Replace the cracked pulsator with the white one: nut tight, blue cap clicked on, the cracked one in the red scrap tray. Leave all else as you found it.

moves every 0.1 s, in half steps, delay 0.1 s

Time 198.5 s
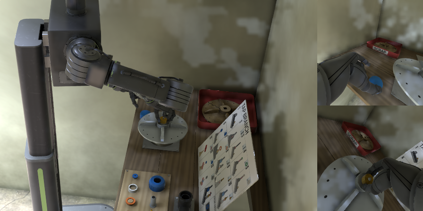C536 R524796627500600500598500522022t513520604i520555605m505556605r492535547l482535542e528718559 L502803665555567450432501427043t513499605i513423606m505464562r491466555l482467550e394750693

R496498499500450500500t500499500i500501500m500501500
R496500499500412502500t500498500i500501500m500501500
R496500499500380502500t500498500i500502500m500502500e504454429
R497498497500362502500t500497500i500502500m500502500e502448429
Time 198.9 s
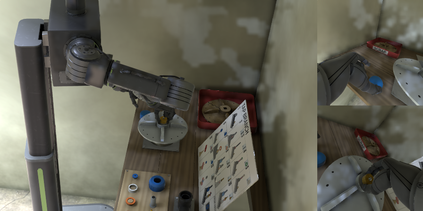C536 R523796627500600499581501558026t513518604i520557606m505558606r492534548l482534544e529713553 L501803665555567450432501427043t513499605i513423606m505464562r491466555l482467550e394750693

R497498497502354500500i500503500m500504500
R498498500504352501500t500499500i500503500
R498498500504352501500
R501496502504352501500e513400606
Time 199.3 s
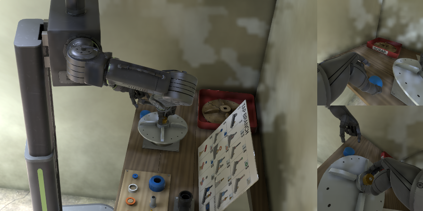C536 R523796627500600500512500599031t513516604i520560606m505561605r492534548l482534544e530700552 L501803665555567450432501427043t513499605i513423606m505464562r491466555l482467550e395750693

R502496500502352500500t499506500i500495500m500495500r499500507l501499507e504436606
R501498494498352500500i500494500e500484588
R501500488496380499500t499502500i500494500m500494500r500500506e498516551 Le500498498
R502500490494438499500t498503500i500499500m500499500e499522512
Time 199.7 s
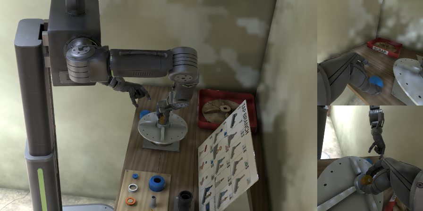C536 R523796627500600502437498577026t514517605i520555606m505556605r491534555l482533550e531694566 L501803665555567450432501427043t513499605i513423606m505464562r491466555l482467550e394750693

R501502494496510499500t499506499i500498499m500499499r500500499l500500499e502518476
R500500498498574500500t500511498i499495498m500496498r500500498l500500498e502500447
R498498500500616500500t501512497i499493498m500495498r500500497
R498498500502638500500m500495498l500500498
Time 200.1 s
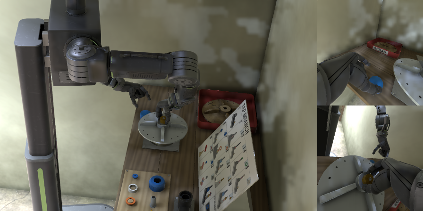C536 R523796627500600500456500590023t512520604i520555605m505556605r492534554l482533549e531695561 L501803665555567450432501427043t513499605i513423606m505464562r491466555l482467550e394750693

R500498500502644500500t502512497i499493498m500494498r500500498l501500498e499496477
R500498500502646500500r500500498e497540458
R498498500500646500500r500500498l501500498e490594438
R497498495498646501500t502514497i499496499m500497499r500500498l500500498e478636437
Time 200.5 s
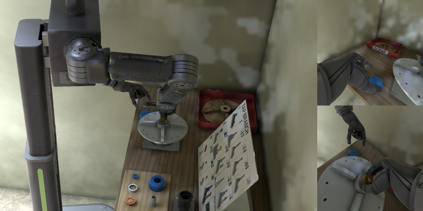C536 R524796628500600502536498593023t512518605i520553605m505554604r492533551l483533547e531699555 L502803665555567450432501427043t513499605i513423606m505464562r491466555l482467550e394750693

R497500493496646501500
R497500493496646501500t503515497r500500498l500500498e474620523
R497500495498620500500t502508498i500497499m500497499r500500499l500500499e490558561
R497500497499562498500t499499500i500498500m500498500r500500501l500500501
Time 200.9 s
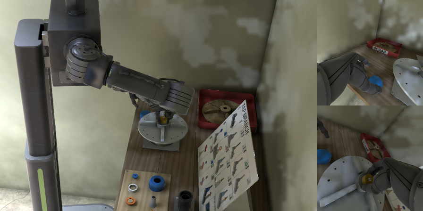C536 R524796627500600501592500539023t513520604i520555605m506556605r492533549l482533544e527718555 L501803665555567450432501427043t513499605i513423606m505464562r491466555l482467550e394750693

R497500497500490498500t499497500i500499499m500499499e509472514
R497500497500426500500t499496500i499500499m500500499e510456467
R497500495500384502500t500497500i499501500m500501500e505454433
R497498495500362502500t500496500i500502500m500502500e500456428
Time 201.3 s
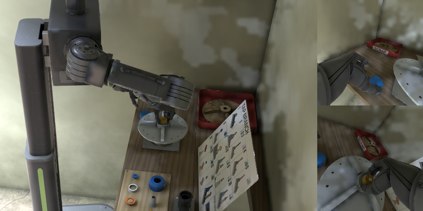C536 R524796627500600500581500558028t512517604i520557605m506557605r492533551l482533546e529712553 L502803665555567450432501427043t513499605i513423606m505464562r491466555l482467550e394750693

R497498497500354500500t500498500m500502500
R496498501502352499500i500501500m500502500
R498498501504352499500t500501500
R500496502504356501500
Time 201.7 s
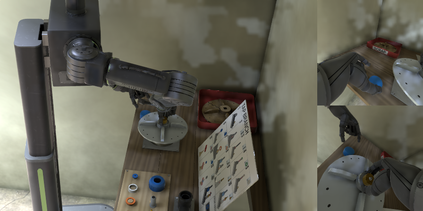C536 R523796627501600500512500599031t512515604i520558605m506559605r492533551l482533546e530700552 L501803665555567450432501427043t513499605i513423606m505464562r491466555l482467550e394750693

R500496500501356502500t501506500i500497500m500497500r500500505l500500504e506438608
R500496498500356502500t501506500i500496500m500496500e501484586
R500500490496376499500t500501500m500496500e497520549 Le500500502
R503502488494432499500i500497500m500496500l500500501e499526512
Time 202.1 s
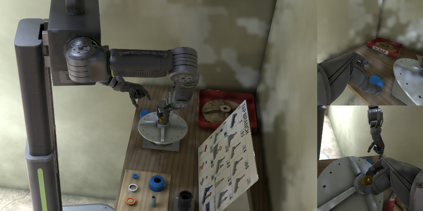C536 R523796627499600502438498579027t514516605i520555605m506556605r492533555l482533550e531694566 L502803665555567450432501427043t513499605i513423606m505464562r491466555l482467550e394750693

R502500492496500499500t499505499i500501500m499500500r500501500e501518478
R499500496498568500500t500509498i500498499m499498499r500501498l500500499e502500455
R499500498500612500500t501513497i499495498m499495498r500500497l501500498
R499498498500636500500t501511498m500495498
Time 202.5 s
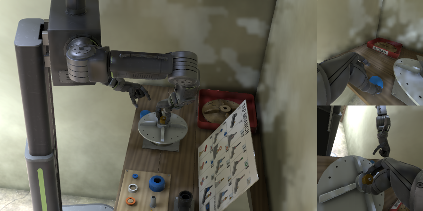C536 R523796627500600500454500589023t512520604i520555605m505556605r492534554l482533549e531695561 L501803665555567450432501427043t513499605i513423606m505464562r491466555l482467550e394750693

R500498500502644500500t502511498i499494499m500494498r500500498l501500498
R500498500502648500500r500500498l500500498e498530465
R500498500500648500500m500495498r500500498l500500498e492584447
R499500496498648500500i499496499m500497499r500500498l500500498e482626443
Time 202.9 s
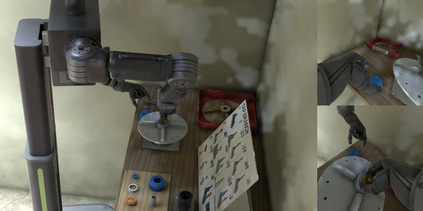C536 R524796628500600502534498594023t512518604i520553605m505554604r492534551l482533546e531698556 L501803665555567450432501427043t513499605i513423606m505464562r491466555l482467550e395750693

R497500493496646501500
R497500493496646501500t503514497i500498499r499500498l500500498e476620515
R497500495498624500500t501507498m500498499r500500499l500500499e484576550
R497500497499566498500t499500500i500498500m500499500r500500501l500500501
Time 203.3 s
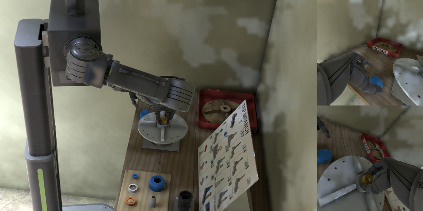C536 R524796627499600500592500540022t513520604i520555605m505556605r492533549l482533545e528717555 L501803665555567450432501427043t513499605i513423606m505464562r491466555l482467550e395750693

R496498499500498498500t499497500i499499500m500499500e506486512
R496500499500430500500t499497501i499500500m500500499e508464467
R497500497500388502500t500497500i499501499m500501499e505456435
R497498495500364500500t500496500i500502500m500502500e502450429
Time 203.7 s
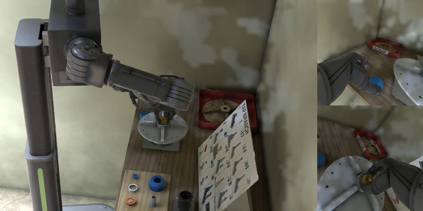C536 R524796627500600500582500557026t512517605i520556605m505557605r492533551l482533546e529713553 L502803665555567450432501427043t513499605i513423606m505464562r491466555l482467550e395750693

R497498495502356500500t500496500i500502500m500502500e505438452
R496498499502352500500t500499500
R496498501502352500500
R500498502504352501500
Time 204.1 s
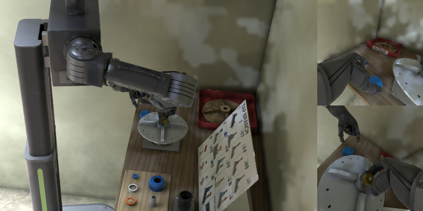C536 R523796627500600500514500599031t512515604i519558605m505559605r492534551l482533546e530701551 L501803665555567450432501427043t513499605i513423606m505464562r491466555l482467550e394750693

R502496500502352500500t501506500i501497500m500497500r500500505l500500504e505430610
R501496496500352500500t501506500i501496500m500496501e500480588
R500498490496374499500t501501500i500496500e498516553 Le500500500
R501500488494432501500i500497500m500496500l500500501e499522514
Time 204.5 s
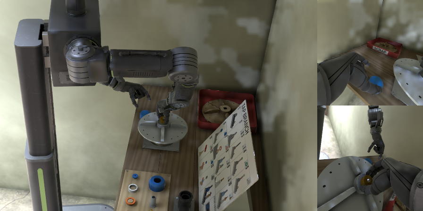C536 R523796627500600502438498578026t514516605i520555605m505556605r492533556l482533550e531694566 L502803665555567450432501427043t513499605i513423606m505464562r491466555l482467550e394750693

R502502492496502501500t499506499i499500500m500500499r499500500e501518478
R501502496498570500500t500510498i499497499m500498498r500500498l500500499e502504447
R499500498500614500500t500514497i499495498m500496498r500500497l501500498
R498498500502636500500t501511497m500494498
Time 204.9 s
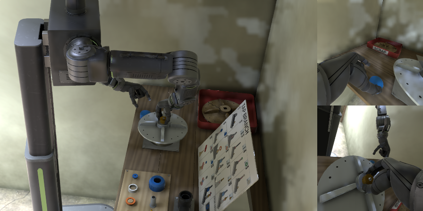C536 R523796627500600500454500589023t512520604i520555605m505556605r492533554l482533549e531695561 L501803665555567450432501427043t513499605i513423606m505464562r491466555l482467550e394750693

R500498502502644500500i499494499r500500497l501500498e499494477
R502498500502646500500m500494498l500500498e498530465
R500498500498648500500t502512498r500500498l500500498e491586442
R499498496496648499500i500497499m500496499r500500498l500500498e478634433
